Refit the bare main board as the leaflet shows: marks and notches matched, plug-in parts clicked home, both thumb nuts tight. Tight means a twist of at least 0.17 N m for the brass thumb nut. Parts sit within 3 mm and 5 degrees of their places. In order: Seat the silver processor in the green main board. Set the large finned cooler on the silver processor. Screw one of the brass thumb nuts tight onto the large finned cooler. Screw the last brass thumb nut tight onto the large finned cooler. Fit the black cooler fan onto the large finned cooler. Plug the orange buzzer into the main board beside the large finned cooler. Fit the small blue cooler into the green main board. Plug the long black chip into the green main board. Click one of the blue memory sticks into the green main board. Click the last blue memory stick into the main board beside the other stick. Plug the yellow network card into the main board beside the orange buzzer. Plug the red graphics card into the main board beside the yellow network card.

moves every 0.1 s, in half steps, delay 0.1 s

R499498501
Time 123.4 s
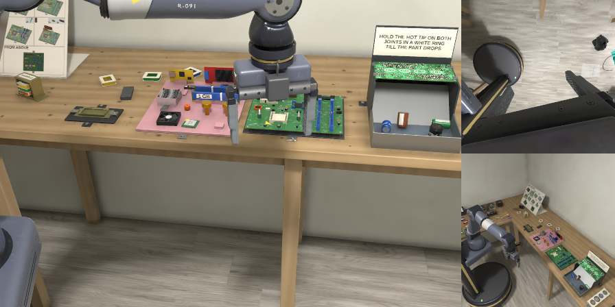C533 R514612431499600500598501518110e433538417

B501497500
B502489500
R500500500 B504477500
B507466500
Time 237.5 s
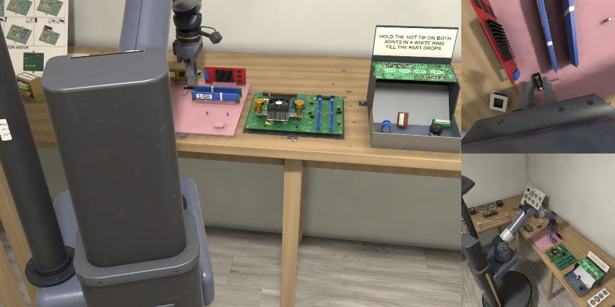C533 R468661583500600499483499401021e462559512

R500516497
R501510499
R501504499
hold
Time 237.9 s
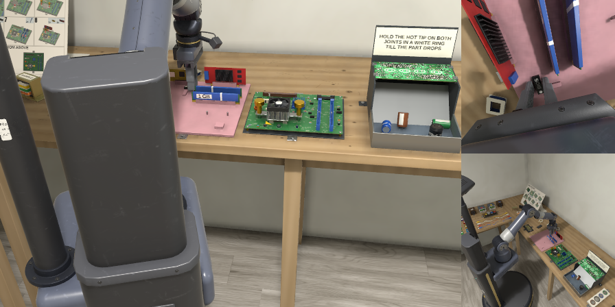C533 R468664583500600499483499401021e462560512

hold
R499498499500498500486
hold
hold
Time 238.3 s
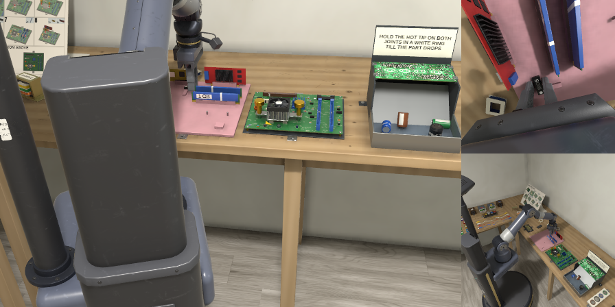C533 R468664583500600499484499401015e462560513

hold
hold
hold
R501486499
R503472497
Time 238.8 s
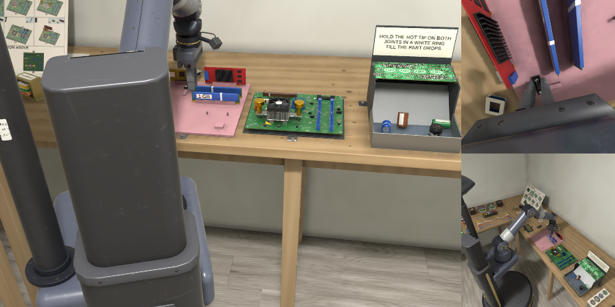C533 R468664583500600499484499401014e462560512

R512448495
R527436492
R563448484
R598470477
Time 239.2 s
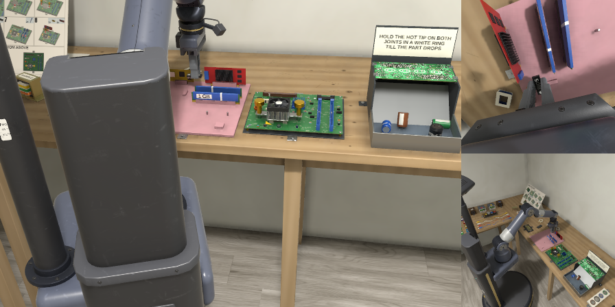C533 R475652582500600499484500401014e465554508

R616490471
R626498467
R628498466
R626498467
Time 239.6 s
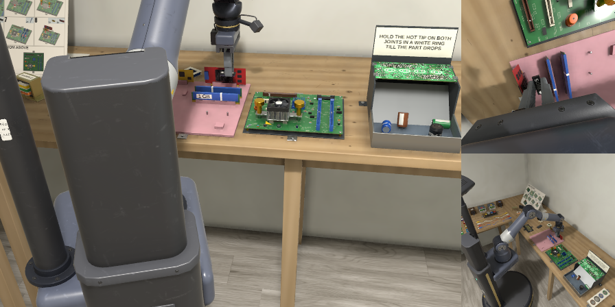C533 R501651575500600499484499401014e478554504

R626498467
R628500469500502500500
R626498470
R625500468
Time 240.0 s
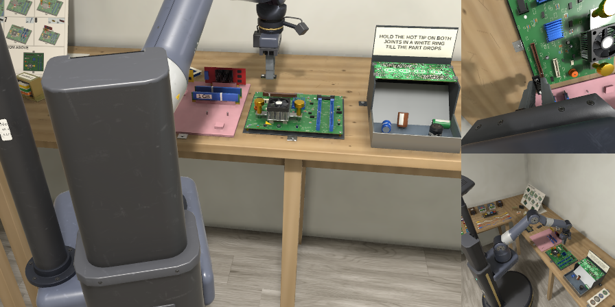C533 R529651569499600499483499401014e492558502

R625500468500500497500
R621504470
R604520472
R579534477
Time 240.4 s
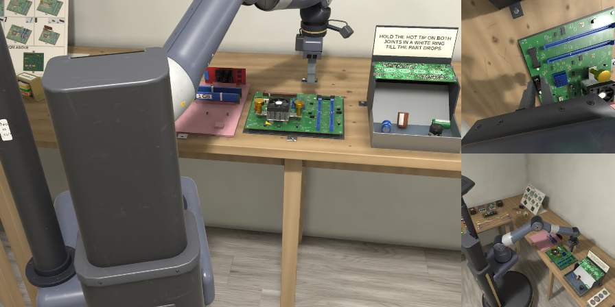C533 R555653563500600499483499401014e505568500

R543534488
R513522496
R500510500
hold
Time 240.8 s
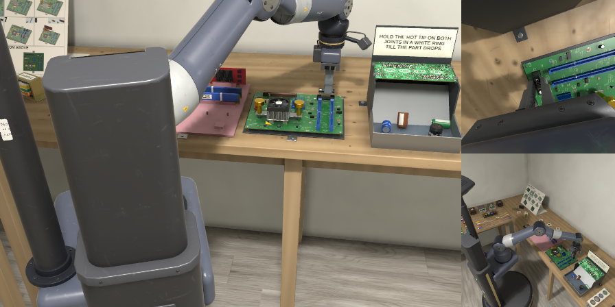C533 R560659561500600499483499401014e509573500

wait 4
R497498500
hold
hold
hold
R497502497
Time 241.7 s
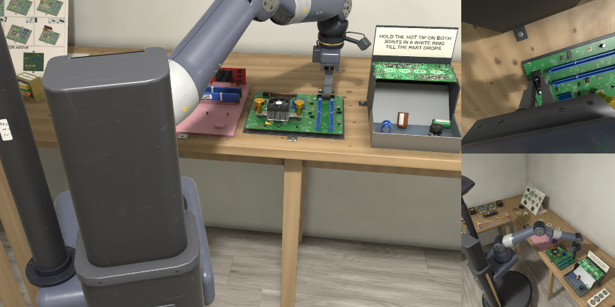C533 R560659561500600499483499401014e509573500

R497506497
R499510499
R500512500
R499518499
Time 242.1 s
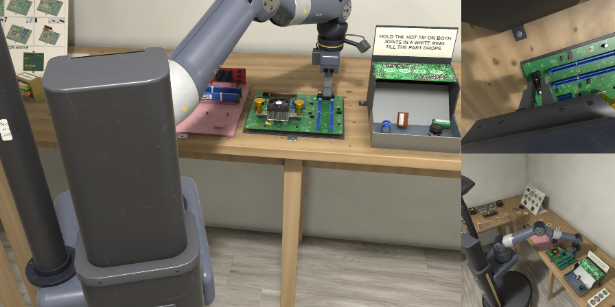C533 R560661561500600499483499401014e509574501

R499522499
R499528499
R499536499
R499538499
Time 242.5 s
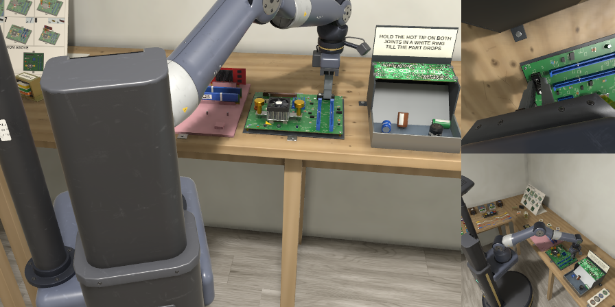C533 R560662561500600500483500401014e510574501

R497536500
R497524500
R497512500
R497502500
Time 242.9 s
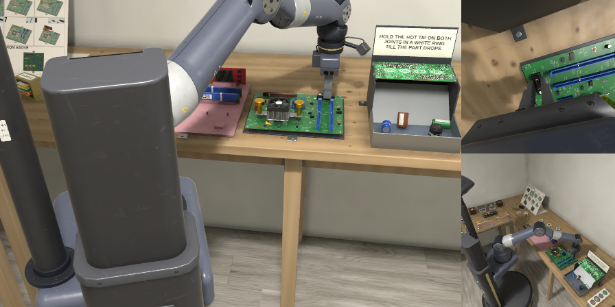C533 R560662561501600500483500401014e509574501

R497494500
hold
R497492500
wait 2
R499498499500500500500
hold
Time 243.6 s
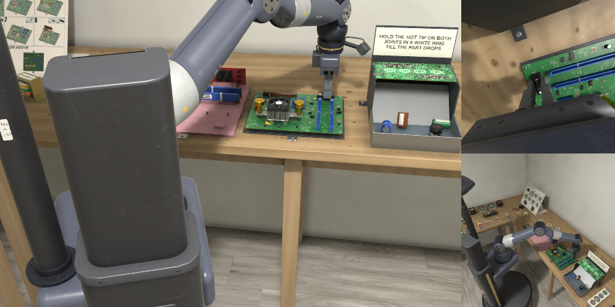C533 R560662561501600499484499401014e509574501

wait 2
R499496499500500500510
R497496500500500500508
R497496500
hold
